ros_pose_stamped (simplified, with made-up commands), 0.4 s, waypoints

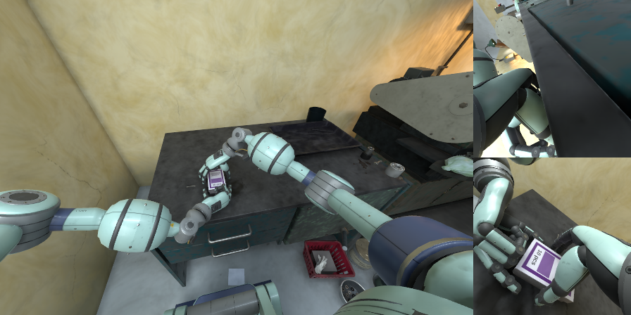R 590 -27 708, 1 4 -100, -1 100 4, 89, tips 15 -5 124, 24 99 125, 6 99 125, -10 40 65. L 548 -26 692, 96 0 -27, 0 100 0, 60, tips 15 4 124, 15 -98 126, 6 -43 73, -10 -41 64. Camera 130 -17 1202, 75 -16 -64, -20 -98 0
right_pose: {position: {x: 0.5902, y: -0.0266, z: 0.7077}, orientation: {x: -0.004, y: 1.000, z: 0.018, w: 0.007}}
right_gripper: {position: 0.0894}
right_thumb: {thumb_x: 0.0151, thumb_y: -0.0052, thumb_z: 0.1241}
right_index: {index_x: 0.0237, index_y: 0.0992, index_z: 0.1254}
right_middle: {middle_x: 0.0063, middle_y: 0.0993, middle_z: 0.1254}
right_ring: {ring_x: -0.0099, ring_y: 0.0402, ring_z: 0.0651}
left_pose: {position: {x: 0.5478, y: -0.0263, z: 0.6923}, orientation: {x: 0.001, y: 0.796, z: 0.000, w: 0.606}}
left_gripper: {position: 0.0598}
left_thumb: {thumb_x: 0.0150, thumb_y: 0.0040, thumb_z: 0.1244}
left_index: {index_x: 0.0152, index_y: -0.0980, index_z: 0.1257}
left_middle: {middle_x: 0.0061, middle_y: -0.0435, middle_z: 0.0726}
left_ring: {ring_x: -0.0098, ring_y: -0.0406, ring_z: 0.0645}

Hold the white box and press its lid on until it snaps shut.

right_pose: {position: {x: 0.5908, y: -0.0346, z: 0.7621}, orientation: {x: -0.004, y: 1.000, z: 0.018, w: 0.008}}
right_gripper: {position: 0.0890}
right_thumb: {thumb_x: 0.0152, thumb_y: -0.0049, thumb_z: 0.1241}
right_index: {index_x: 0.0234, index_y: 0.0984, index_z: 0.1254}
right_middle: {middle_x: 0.0063, middle_y: 0.0990, middle_z: 0.1254}
right_ring: {ring_x: -0.0099, ring_y: 0.0403, ring_z: 0.0654}
left_pose: {position: {x: 0.4935, y: -0.0162, z: 0.7050}, orientation: {x: 0.001, y: 0.796, z: -0.001, w: 0.605}}
left_gripper: {position: 0.0592}
left_thumb: {thumb_x: 0.0151, thumb_y: 0.0045, thumb_z: 0.1243}
left_index: {index_x: 0.0152, index_y: -0.0975, index_z: 0.1257}
left_middle: {middle_x: 0.0061, middle_y: -0.0434, middle_z: 0.0739}
left_ring: {ring_x: -0.0099, ring_y: -0.0407, ring_z: 0.0649}
